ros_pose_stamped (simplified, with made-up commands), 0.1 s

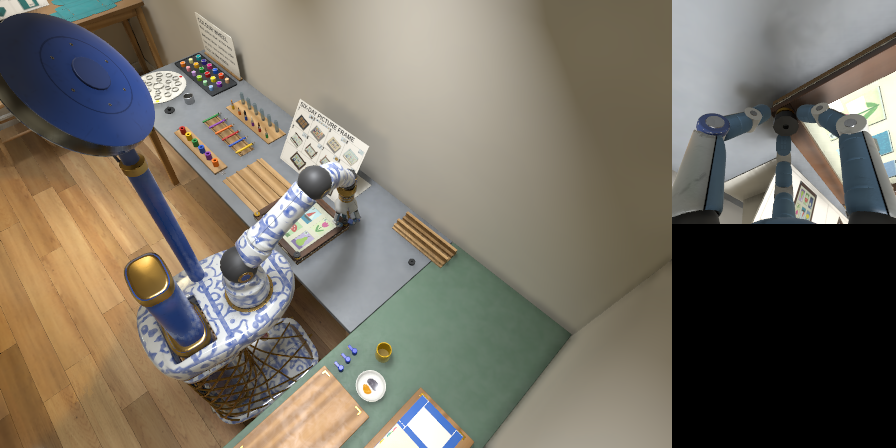R 537 109 875, 0 0 -100, -56 83 0, 33, tips 0 -25 147, 21 12 146, -21 12 147. Base. Camera -55 -665 2186, 34 48 -81, 82 -57 0
pose: {position: {x: 0.5371, y: 0.1086, z: 0.8754}, orientation: {x: 0.294, y: -0.956, z: -0.002, w: 0.001}}
gripper: {position: 0.0327}
thumb: {thumb_x: 0.0000, thumb_y: -0.0247, thumb_z: 0.1469}
index: {index_x: 0.0209, index_y: 0.0122, index_z: 0.1463}
middle: {middle_x: -0.0211, middle_y: 0.0117, middle_z: 0.1466}
base: {forward: 0.0000, left: 0.0000, turn_left: 0.000}

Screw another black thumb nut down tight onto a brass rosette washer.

pose: {position: {x: 0.5369, y: 0.1088, z: 0.8746}, orientation: {x: 0.517, y: -0.856, z: -0.004, w: 0.000}}
gripper: {position: 0.0260}
thumb: {thumb_x: 0.0000, thumb_y: -0.0197, thumb_z: 0.1469}
index: {index_x: 0.0164, index_y: 0.0098, index_z: 0.1463}
middle: {middle_x: -0.0156, middle_y: 0.0092, middle_z: 0.1466}
base: {forward: 0.0001, left: -0.0001, turn_left: 0.000}
